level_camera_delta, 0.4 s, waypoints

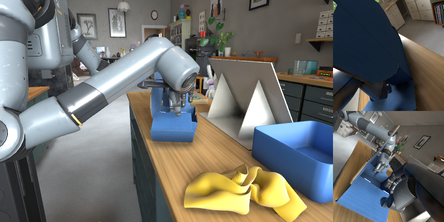R 38 168 635, 7 90 42, 14 -43 89, 27, tips 17 25 123, 25 68 125, 6 68 125, -16 86 121. L 23 256 872, 1 100 -9, -20 9 98, 0, tips 16 -44 106, 25 -58 109, 6 -45 63, -14 -43 56. Base. Camera 1096, 0 27 96, 100 1 0

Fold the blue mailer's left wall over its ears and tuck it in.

R515519476534503495501t500500500i500500500m500501500r500492500 L500502500500500500500t508480485i499519486m500500500r500500500 B500500500
